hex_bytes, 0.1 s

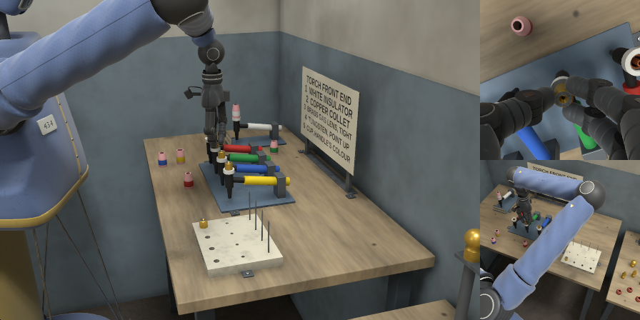R -88 474 1352, -1 100 0, 20 0 98, 7, tips 0 -16 177, 15 14 177, -15 14 177. Base. Camera 611, -1 37 93, 100 2 0

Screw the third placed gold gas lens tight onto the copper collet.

8008008007FC801A50FFF8007D481680081C80B80081F812800800800
